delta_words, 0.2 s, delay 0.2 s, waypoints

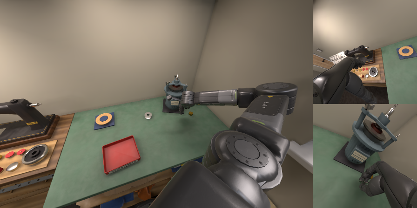R 180 542 549, 0 100 0, 27 0 96, 5, tips 15 34 125, 25 53 126, 6 55 125, -10 43 56, -22 42 51. L -477 230 197, 0 100 0, 69 0 -72, 96, tips 15 12 123, 21 -106 124, 4 -106 125, -13 -107 122, -28 -104 102. Base. Head -44 40. Camera 648, 0 65 76, 100 -1 0

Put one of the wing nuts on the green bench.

R left 40 down 75 near 10 ccw 6 close 5t503515496i498491496m499495498r500500500l500500500 L left 1 down 1 away 1 tipaway 0 B500500500
